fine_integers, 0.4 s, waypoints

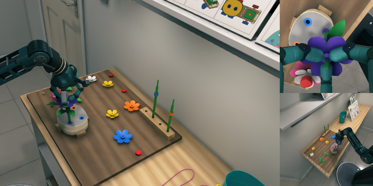R 375 -88 983, 0 0 -100, -100 -2 0, 12, tips 0 -14 136, 13 7 136, -13 8 135. Base. Camera 119 -850 1634, 49 62 -61, 82 -58 7
37518,-8754,98303,22427,-21953,0,1241,0,-1369,13610,1262,729,13614,-1320,762,13534,0,0,0

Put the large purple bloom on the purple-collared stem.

37508,-8751,99529,22422,-21951,-19,1784,0,-1692,13631,1506,854,13629,-1552,881,13551,-1,-1,-1
